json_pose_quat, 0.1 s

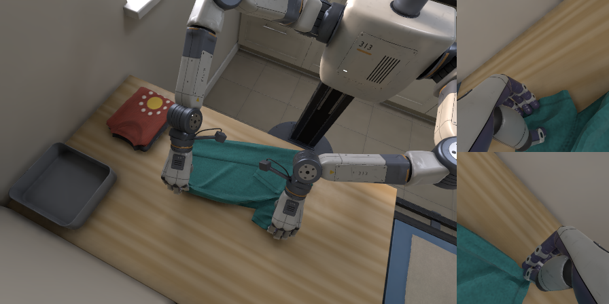R 667 -362 846, 10 3 -99, 96 26 10, 0, tips 15 40 125, 23 50 126, 4 50 125, -13 47 122, -28 49 110. L 636 -72 817, 3 0 -100, -99 -14 -3, 29, tips 15 -24 125, 21 -68 125, 4 -68 126, -13 -69 121, -28 -70 109. Base. Camera 848 -182 1551, -44 -14 -89, -43 90 7
{"right": {"position": [0.667, -0.362, 0.846], "rotation": [0.030, 0.607, 0.793, 0.042], "gripper": 0.000, "thumb": [0.015, 0.040, 0.125], "index": [0.023, 0.050, 0.126], "middle": [0.004, 0.050, 0.125], "ring": [-0.013, 0.047, 0.122], "little": [-0.028, 0.049, 0.110]}, "left": {"position": [0.636, -0.072, 0.817], "rotation": [0.013, -0.754, 0.657, -0.012], "gripper": 0.029, "thumb": [0.015, -0.024, 0.125], "index": [0.021, -0.068, 0.125], "middle": [0.004, -0.068, 0.126], "ring": [-0.013, -0.069, 0.121], "little": [-0.028, -0.070, 0.109]}, "base": [0.000, 0.000, 0.000]}

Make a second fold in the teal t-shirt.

{"right": {"position": [0.667, -0.362, 0.845], "thumb": [0.019, 0.072, 0.108], "index": [0.018, 0.031, 0.117], "middle": [0.005, 0.041, 0.121], "little": [-0.028, 0.050, 0.110]}, "left": {"position": [0.636, -0.072, 0.814], "rotation": [0.014, -0.754, 0.656, -0.012], "gripper": 0.020, "thumb": [0.015, -0.028, 0.125], "index": [0.021, -0.063, 0.125], "middle": [0.004, -0.061, 0.126], "ring": [-0.013, -0.064, 0.121], "little": [-0.028, -0.065, 0.109]}}
